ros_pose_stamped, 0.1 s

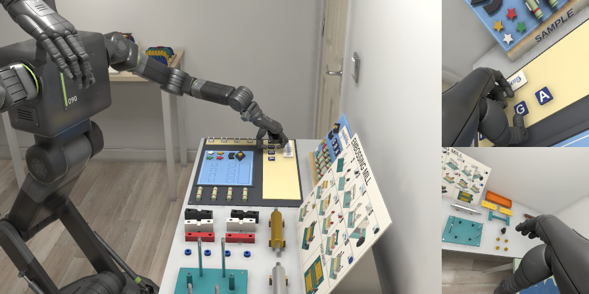R 425 -407 549, -1 0 -100, 100 0 -1, 96, tips 15 -12 123, 21 106 124, 4 106 125, -13 107 122, -28 104 102. L 499 467 16, 4 2 -100, -92 -38 -4, 18, tips 17 -24 106, 17 -70 108, 6 -44 74, -10 -40 66, -21 -39 59. Base. Camera 1080 -1048 818, -42 80 -44, 89 45 -2
right_pose: {position: {x: 0.4254, y: -0.4070, z: 0.5488}, orientation: {x: -0.706, y: -0.708, z: 0.002, w: 0.002}}
right_gripper: {position: 0.0960}
right_thumb: {thumb_x: 0.0150, thumb_y: -0.0120, thumb_z: 0.1231}
right_index: {index_x: 0.0211, index_y: 0.1056, index_z: 0.1242}
right_middle: {middle_x: 0.0040, middle_y: 0.1063, middle_z: 0.1253}
right_ring: {ring_x: -0.0125, ring_y: 0.1067, ring_z: 0.1216}
right_little: {little_x: -0.0281, little_y: 0.1044, little_z: 0.1022}
left_pose: {position: {x: 0.4987, y: 0.4670, z: 0.0160}, orientation: {x: -0.831, y: 0.556, z: -0.012, w: 0.018}}
left_gripper: {position: 0.0176}
left_thumb: {thumb_x: 0.0168, thumb_y: -0.0243, thumb_z: 0.1062}
left_index: {index_x: 0.0172, index_y: -0.0701, index_z: 0.1078}
left_middle: {middle_x: 0.0064, middle_y: -0.0435, middle_z: 0.0739}
left_ring: {ring_x: -0.0096, ring_y: -0.0401, ring_z: 0.0656}
left_little: {little_x: -0.0212, little_y: -0.0389, little_z: 0.0593}
base: {forward: 0.0000, left: 0.0000, turn_left: 0.000}

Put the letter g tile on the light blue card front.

right_pose: {position: {x: 0.4254, y: -0.4069, z: 0.5488}, orientation: {x: -0.706, y: -0.708, z: 0.002, w: 0.002}}
left_pose: {position: {x: 0.4983, y: 0.4665, z: 0.0091}, orientation: {x: -0.829, y: 0.559, z: -0.012, w: 0.018}}
left_gripper: {position: 0.0180}
left_thumb: {thumb_x: 0.0167, thumb_y: -0.0241, thumb_z: 0.1062}
left_index: {index_x: 0.0169, index_y: -0.0696, index_z: 0.1077}
left_middle: {middle_x: 0.0065, middle_y: -0.0435, middle_z: 0.0740}
left_little: {little_x: -0.0210, little_y: -0.0390, little_z: 0.0594}
